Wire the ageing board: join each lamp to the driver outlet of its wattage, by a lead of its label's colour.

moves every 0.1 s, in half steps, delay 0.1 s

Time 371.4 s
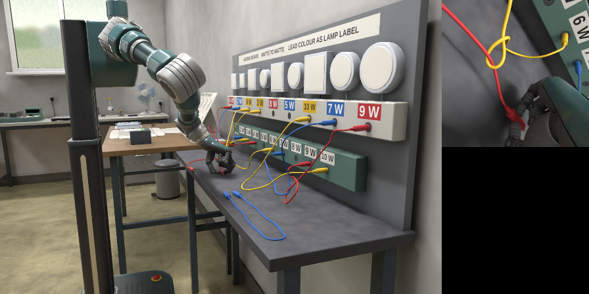C510 R499574521508594467597500523001t518537605i518561607m506545563r490543556l478541551e474490457

R500506472500502500500
hold
hold
R498498502
hold
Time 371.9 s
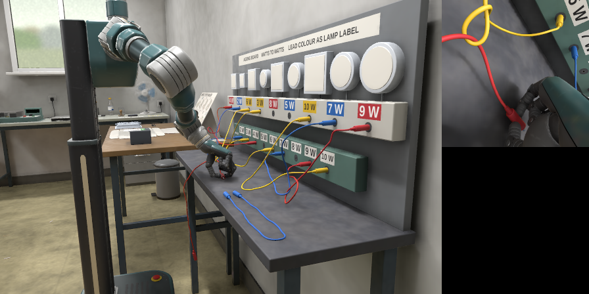C510 R499575514507594467598501522001t518537605i518561607m506545563r490543556l478541551e471488452

hold
hold
hold
hold
hold
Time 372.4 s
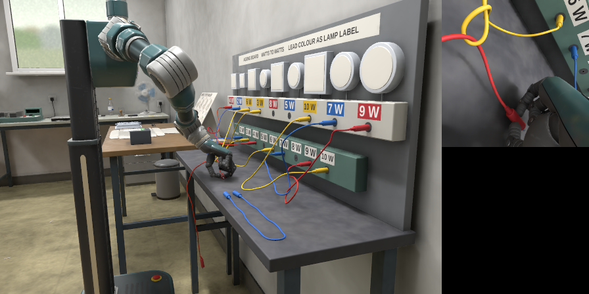C510 R499575514507594467598501522001t518537605i518561607m506545563r490543556l478541551e471488452

hold
hold
hold
hold
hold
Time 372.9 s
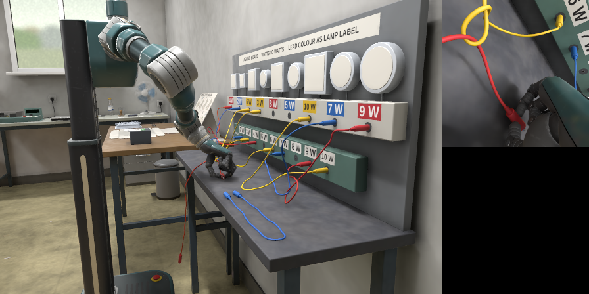C510 R499575514507594467598501522001t518537605i518561607m506545563r490543556l478541551e471488452

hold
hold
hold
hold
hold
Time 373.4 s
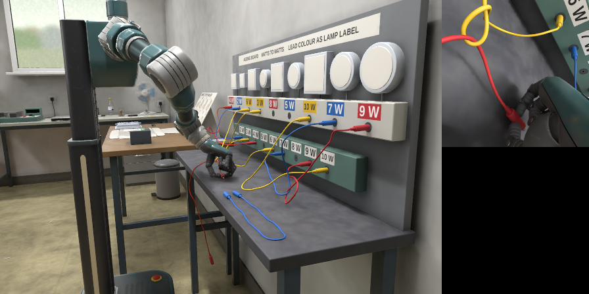C510 R499575514507594467598501522001t518537605i518561607m506545563r490543556l478541551e471488452

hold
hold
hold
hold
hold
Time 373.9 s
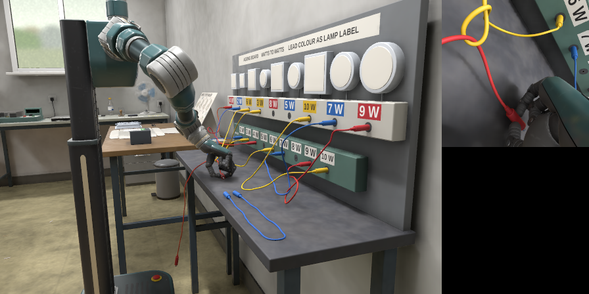C510 R499575514507594467598501522001t518537605i518561607m506545563r490543556l478541551e471488452

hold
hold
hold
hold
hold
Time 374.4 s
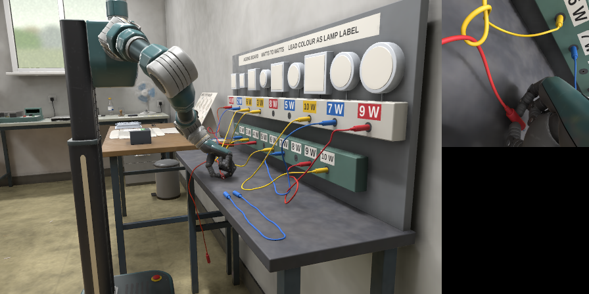C510 R499575514507594467598501522001t518537605i518561607m506545563r490543556l478541551e471488452

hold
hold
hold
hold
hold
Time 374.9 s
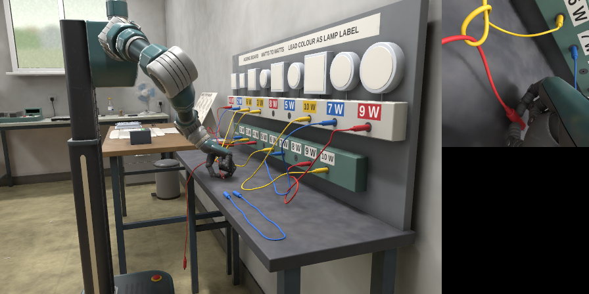C510 R499575514507594467598501522001t518537605i518561607m506545563r490543556l478541551e471488452

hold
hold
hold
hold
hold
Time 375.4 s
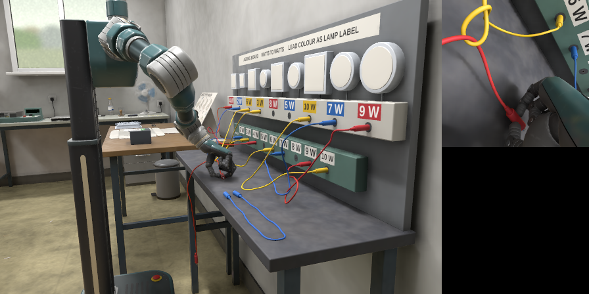C510 R499575514507594467598501522001t518537605i518561607m506545563r490543556l478541551e471488452

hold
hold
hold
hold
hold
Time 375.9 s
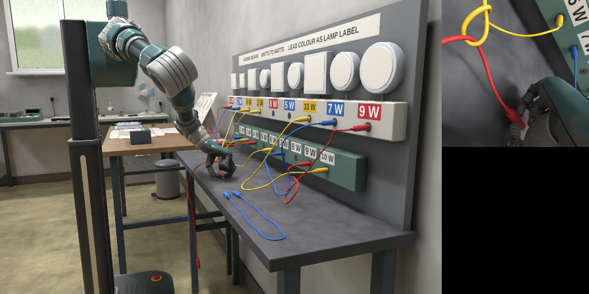C510 R499575514507594467598501522001t518537605i518561607m506545563r490543556l478541551e471488452

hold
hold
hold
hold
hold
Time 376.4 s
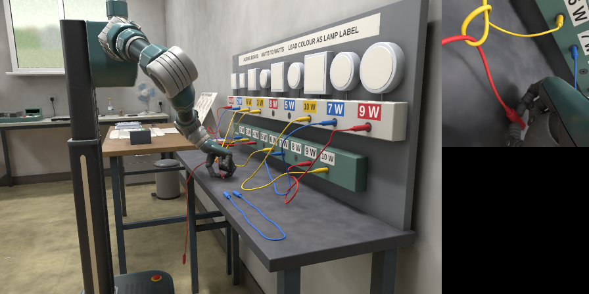C510 R499575514507594467598501522001t518537605i518561607m506545563r490543556l478541551e471488452

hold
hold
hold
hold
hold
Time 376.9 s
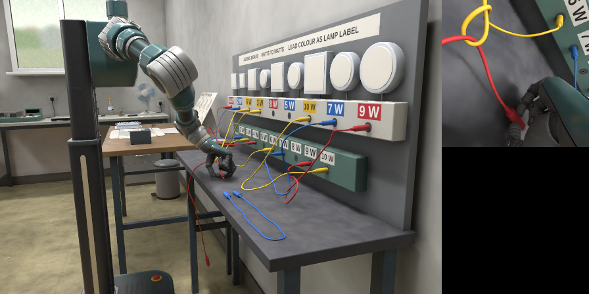C510 R499575514507594467598501522001t518537605i518561607m506545563r490543556l478541551e471488452

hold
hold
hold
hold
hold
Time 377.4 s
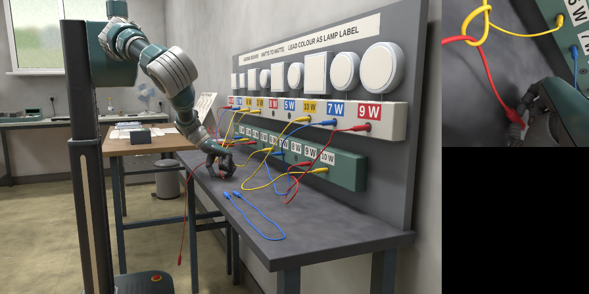C510 R499575514507594467598501522001t518537605i518561607m506545563r490543556l478541551e471488452

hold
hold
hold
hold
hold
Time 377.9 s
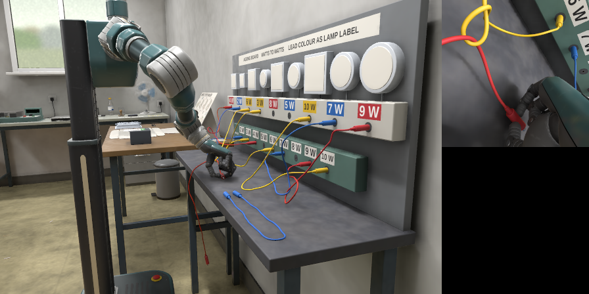C510 R499575514507594467598501522001t518537605i518561607m506545563r490543556l478541551e471488452

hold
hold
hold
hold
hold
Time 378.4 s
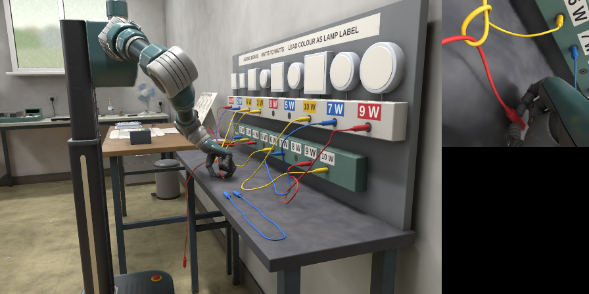C510 R499575514507594467598501522001t518537605i518561607m506545563r490543556l478541551e471488452

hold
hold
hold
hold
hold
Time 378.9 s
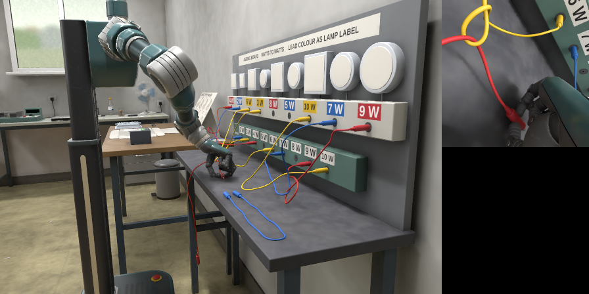C510 R499575514507594467598501522001t518537605i518561607m506545563r490543556l478541551e471488452

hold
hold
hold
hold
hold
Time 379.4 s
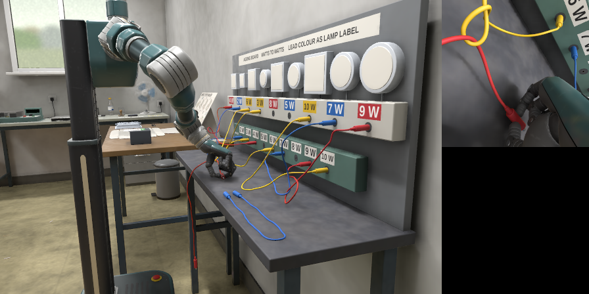C510 R499575514507594467598501522001t518537605i518561607m506545563r490543556l478541551e471488452

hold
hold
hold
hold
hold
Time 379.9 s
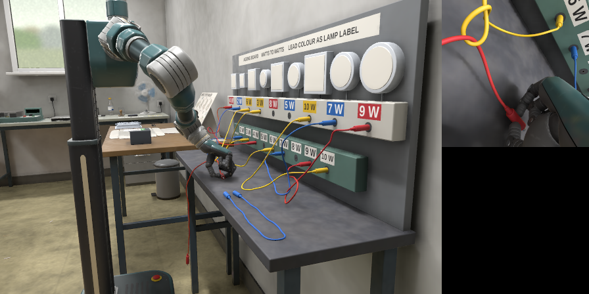C510 R499575514507594467598501522001t518537605i518561607m506545563r490543556l478541551e471488452

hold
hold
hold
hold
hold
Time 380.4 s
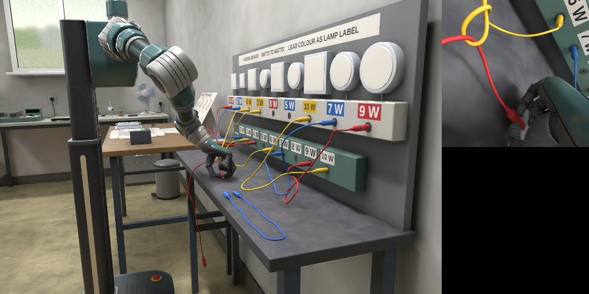C510 R499575514507594467598501522001t518537605i518561607m506545563r490543556l478541551e471488452

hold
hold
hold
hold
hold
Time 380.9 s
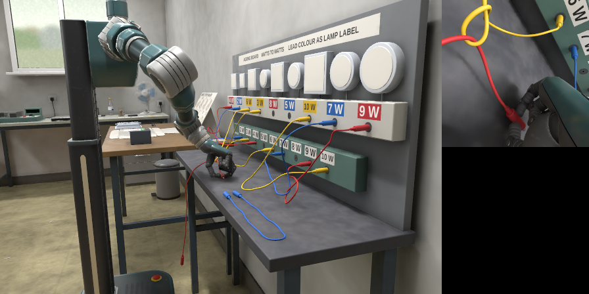C510 R499575514507594467598501522001t518537605i518561607m506545563r490543556l478541551e471488452

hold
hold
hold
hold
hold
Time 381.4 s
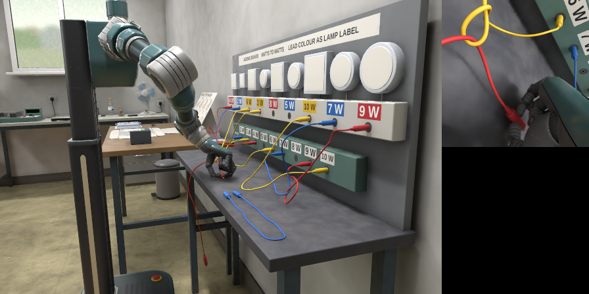C510 R499575514507594467598501522001t518537605i518561607m506545563r490543556l478541551e471488452

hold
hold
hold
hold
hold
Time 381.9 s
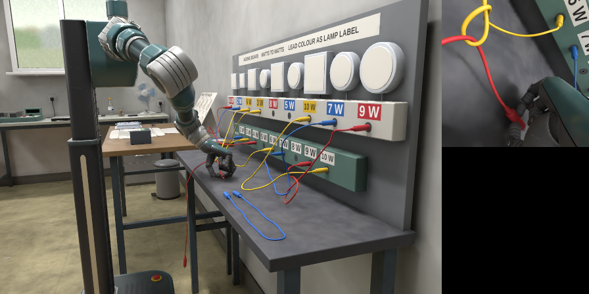C510 R499575514507594467598501522001t518537605i518561607m506545563r490543556l478541551e471488452

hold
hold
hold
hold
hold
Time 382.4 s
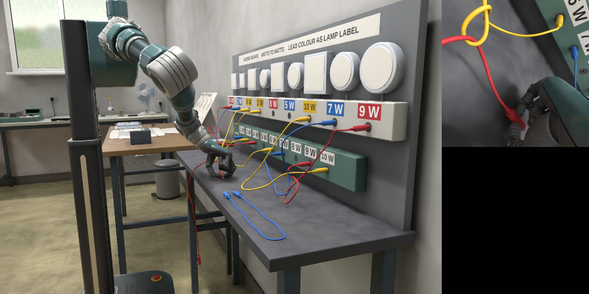C510 R499575514507594467598501522001t518537605i518561607m506545563r490543556l478541551e471488452

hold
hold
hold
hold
R498496500
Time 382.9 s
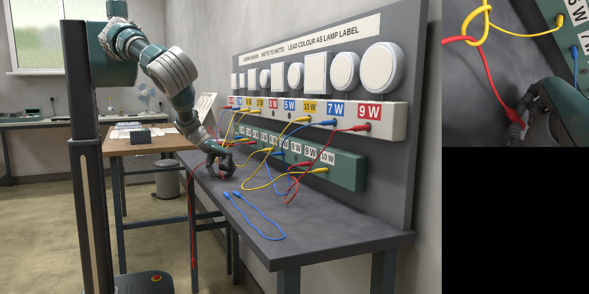C510 R499575514507594467598501522001t518537605i518561607m506545563r490543556l478541551e471488452

R498484494t501506497i501495498e498484492
R498468484e490472480
R498458474i501494498e482462470
R500454466498498500500
R505456452498494500500
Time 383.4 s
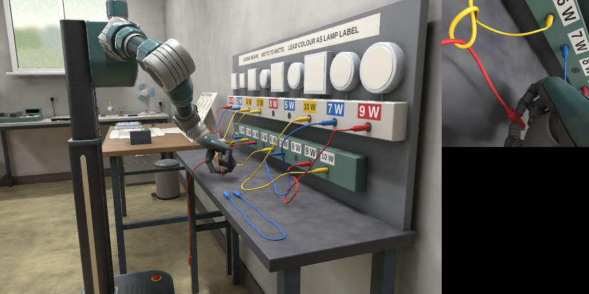C510 R499569511507594467598500522000t518537605i518561607m506545563r490543556l478541551e469483449

R511460440500492498500
R513462430500490498500
R513464426500490500500
R513464426500490500500
R515464424500490500500t500508496i501493497
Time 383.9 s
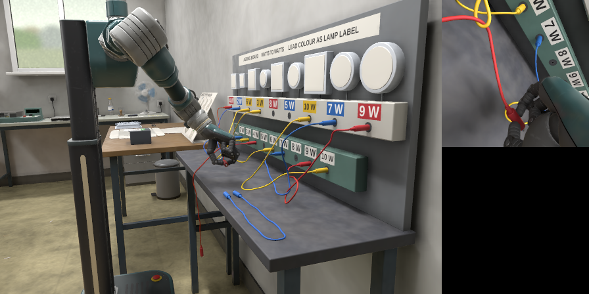C510 R502559495510594467596500529000t519537605i518561607m506545563r490543556l478541551e454468436

R515464424500492500500t500509495i502491496
R517466426500494500500t500511494i502490495
R519466428500494498500t500512493i502488494
R521466430500494498500i501489495
R523468432500496500500t500509495i502491496
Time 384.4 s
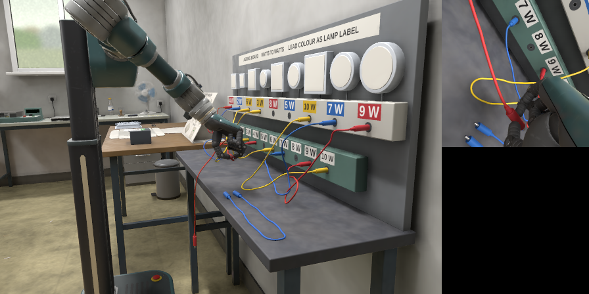C510 R507550475512594468593500536000t518538606i518561607m506545563r490543556l478541551e435455431

R523468434500496500500t500508495i501492496r500501499
R525468436t500506497i501495497e472484500
R525470438
R527470440
R527470438
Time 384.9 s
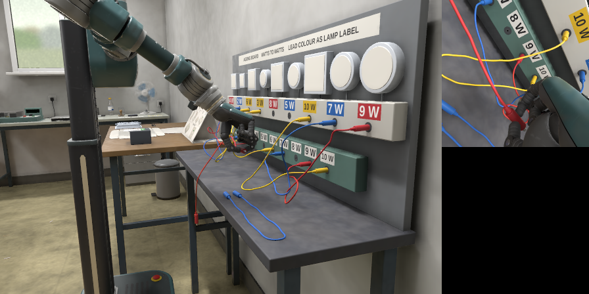C510 R514542457513594469592500538000t518538605i518561607m506545563r490543555l478541551e426448430

R529472440
R529472440
R527472440
R525472444498500498500
R519476454
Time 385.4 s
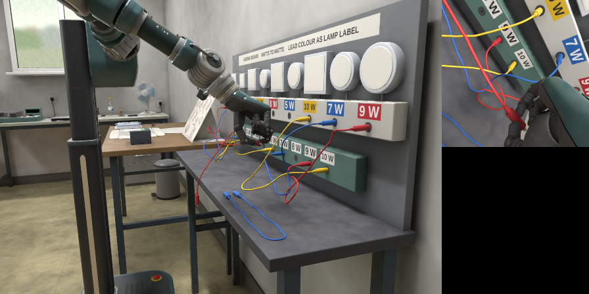C510 R521535442512594469592500538000t518538605i518561607m506545563r490543555l478541551e427442431

R513482466
R508490482
hold
hold
hold
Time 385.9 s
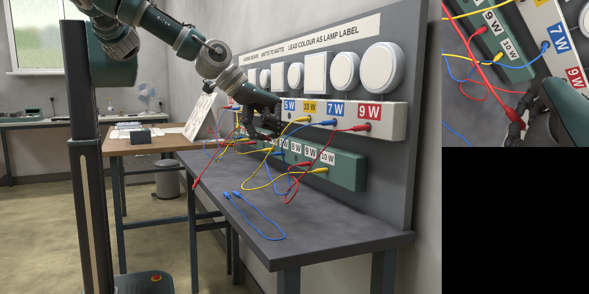C510 R526531432513594468592500538000t518538605i518561607m506545563r490543555l478541551e429439432

hold
hold
R496500506
hold
hold
hold
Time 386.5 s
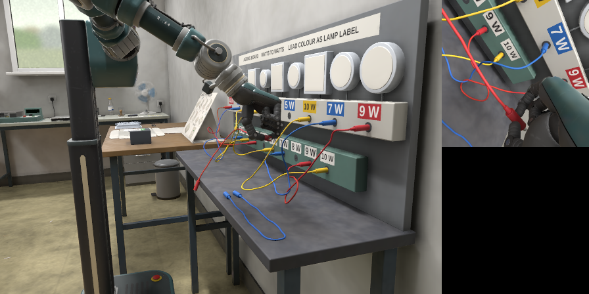C510 R525531432513594468592500538000t518538605i518561607m506545563r490543555l478541551e429439432

hold
R498500504
hold
hold
hold
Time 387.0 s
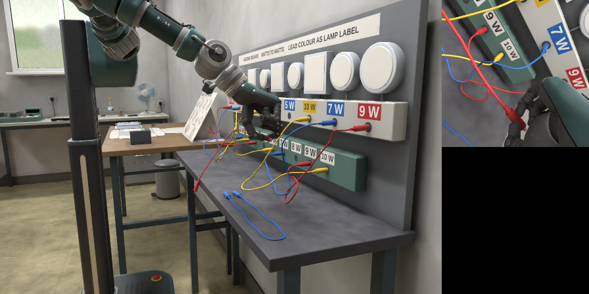C510 R525531432513594468592500538000t518538605i518561607m506545563r490543555l478541551e429439432

hold
R498498490e498506498
R498498476
R498498466
R498498466
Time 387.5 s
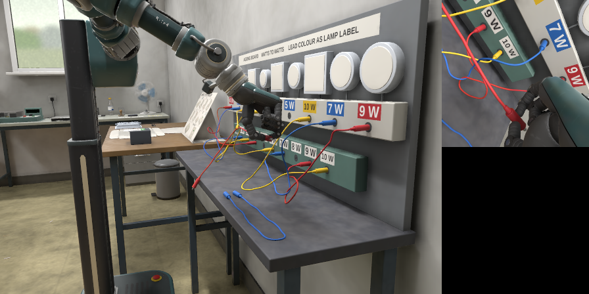C510 R525531430513594468592500538000t518538605i518561607m506545563r490543555l478541551e428440431

R498496466
R497496466
R498496468
R498496474
R498498486
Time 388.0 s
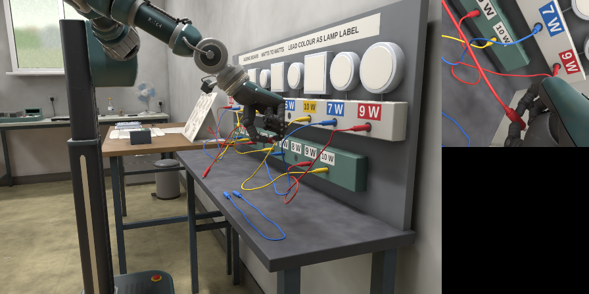C510 R525530420513594468592500538000t518538605i518561607m506545563r490543555l478541551e427441431

hold
hold
hold
hold
hold
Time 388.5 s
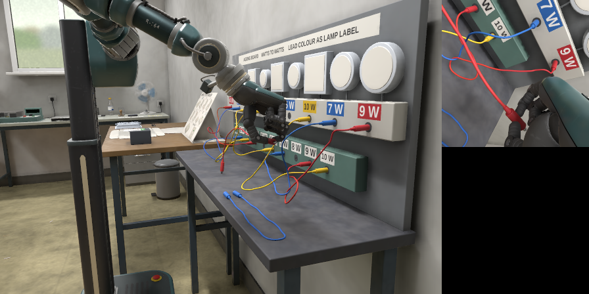C510 R525530417513594468592500538000t518538605i518561607m506545563r490543555l478541551e427442431

R500496502
hold
hold
hold
hold
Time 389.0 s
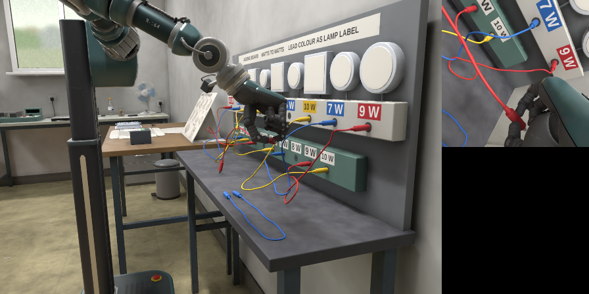C510 R525530417513594468592500538000t518538605i518561607m506545563r490543555l478541551e427442431

hold
R502516502
R506536500
R510552500
R512560500
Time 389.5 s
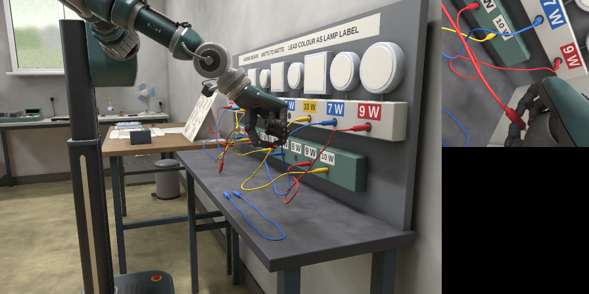C510 R526534417513594468592500538000t518538605i518561607m506545563r490543555l478541551e429444431

R512564500
R512564500
R514564502
R514562504
R518556506
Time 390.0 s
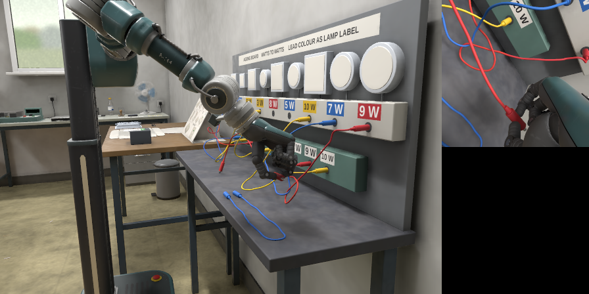C510 R529549416513594468592500539000t518538605i518561607m506545563r490543555l478541551e438454431

R520550506
R522546510
R522542512498498500500
R522538512
R520536510
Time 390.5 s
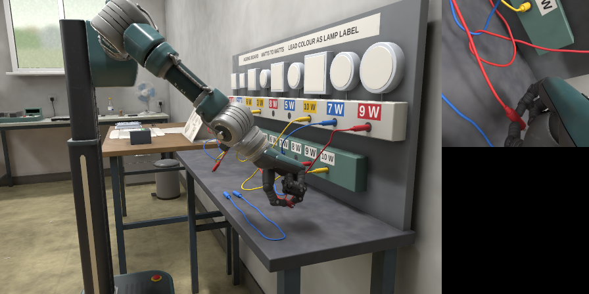C510 R535565417513594468592500539000t518538605i518561607m506545563r490543555l478541551e448464434

R514530508500500500500
R506524506
R500518504
R498516504
R498510502
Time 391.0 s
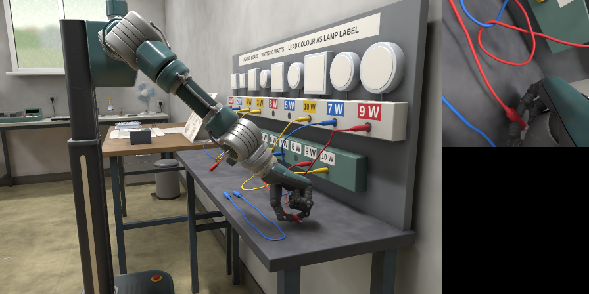C510 R539574418513594468592500540000t518538605i518561607m506545563r490543555l478541551e453472437

hold
hold
hold
hold
hold
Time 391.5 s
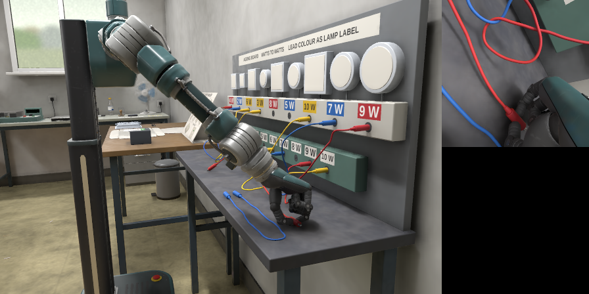C510 R539576418513594468592500540000t518538605i518561607m506545563r490543555l478541551e453473437

R496496512
R492496520
R490498522
R488498522
R490498518e494502498
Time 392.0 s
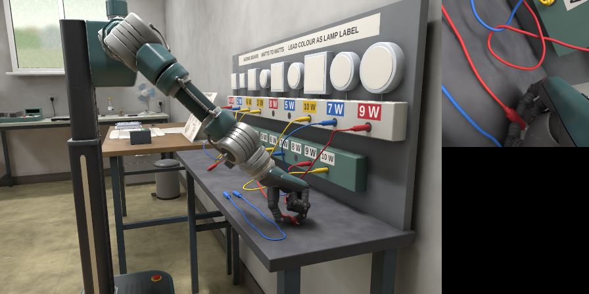C510 R538576421514594468592500540000t518538605i518561607m506545563r490543555l478541551e453472437

R496496512t500504498i501495498e496506500
Rt500501499i500498499e498510500
Rt500499500i500501500
Rt500499500
Rt500498500i500502500
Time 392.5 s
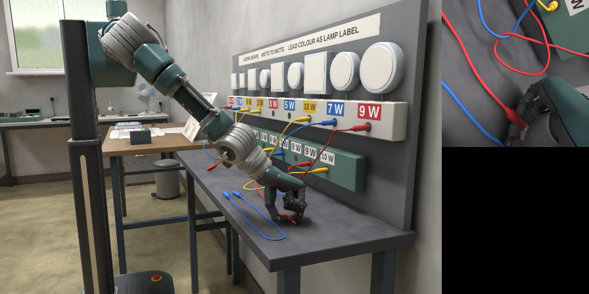C510 R537576423513594468592500540001t518537606i518561607m506545563r490543555l478541551e451472436

Rt500497500i500503500
hold
Rt500496501i500501500m500499503r500498502l500499502
Rt500496500m500499506r500499503l500499503
Rt500497500r500498507l500499503
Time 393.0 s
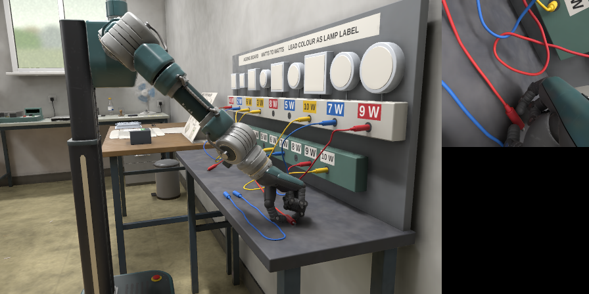C510 R537576423513594468592500540007t518533606i518565607m506545563r490543556l478541551e451472436

Rt500498500m500500506r500500505l501499506
Rm500500506r500499503
R498494504r500500502
R498492504r500500502
R500488506t500499500m500500501r500500502l500500501
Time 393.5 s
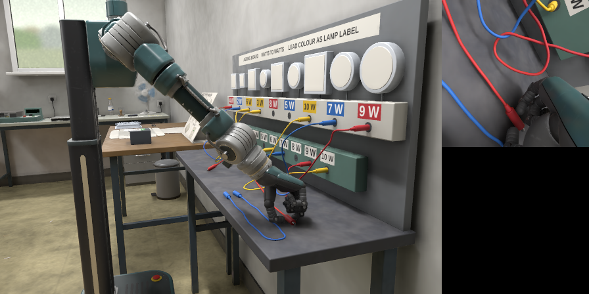C510 R537576423513594468592500540009t518530606i518564607m506544573r490541563l479540558e451472436

R498480510r500500502
R496470516
R494468516r500499501
R494470518r500499501
R494478514
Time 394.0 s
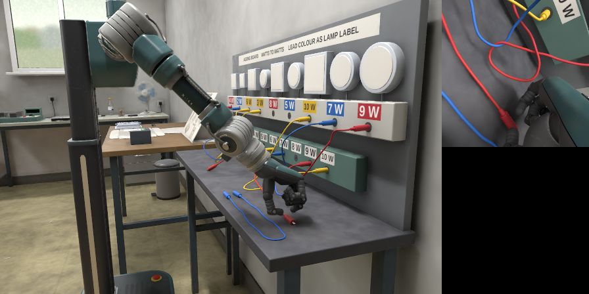C510 R536572424514594468592500540010t518529606i518564607m506544574r490541565l479540559e451466435

hold
hold
hold
hold
hold
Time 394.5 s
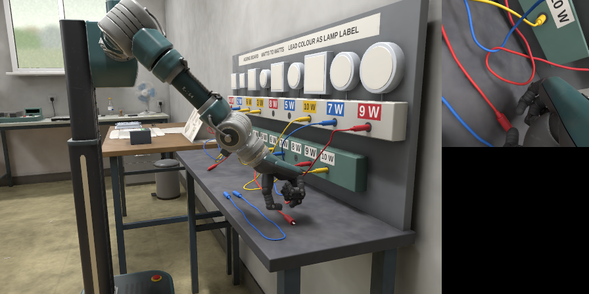C510 R536570425513594468592500540010t518529606i518564607m506544574r490540566l479540559e451464435

R498508520502506500500e520496506
R500514524502510500500
R504506514498512500500
R498508502498512500500
R498514500498512500500
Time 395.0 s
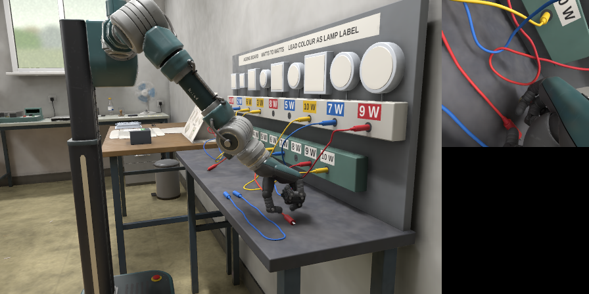C510 R537572427511594468594500533010t518529606i518564607m506544574r490540566l479540559e457462437

R494522500
R500518502500504500500
R496510500
hold
Rt500500501i499501501
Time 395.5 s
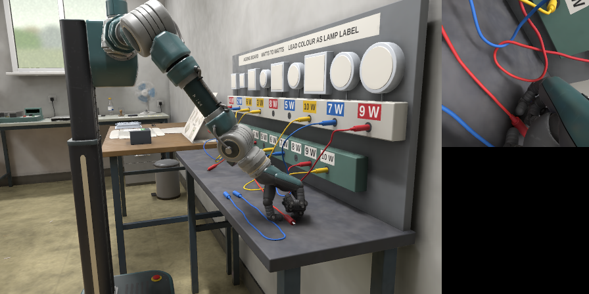C510 R537577426510594467596500529010t518529606i518564607m506544574r490540566l479540559e461464439

Rt500502501i500498501
Rt500505501i500496501
hold
Ri500495500
Rt500502500i500495500
hold
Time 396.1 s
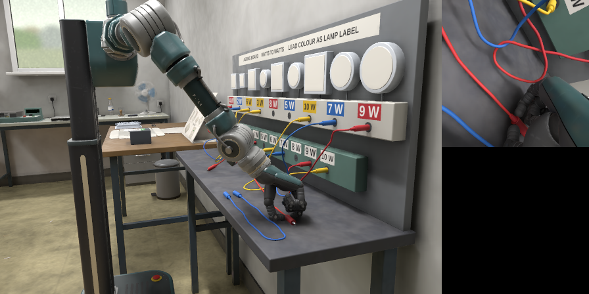C510 R537577426510594467596500529003t517534607i518560608m506544574r490540566l479540559e461464439

Rt500499499i500499499
Rt501503498i501496498m500500499r500500499l500500499
Rt501506497i501493497m500500497r500500497l500500497
Rt501507497i501492497l501500497
Rm500500497r500500497
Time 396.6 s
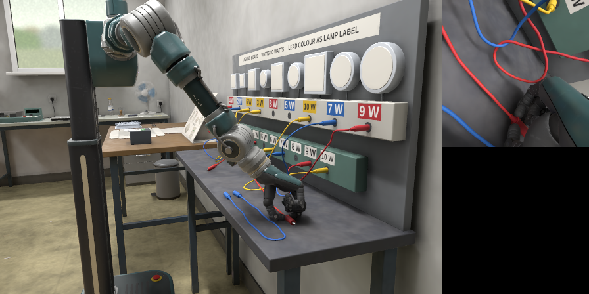C510 R537577426510594467596500529001t518535606i518558607m506544572r490540564l478540557e461464439

Rm500500497r500500497l501501498
Rm500500497l500500498
Rt500507497m500500497r500500497l500500498
Rm500500497r500500497l500500498
hold
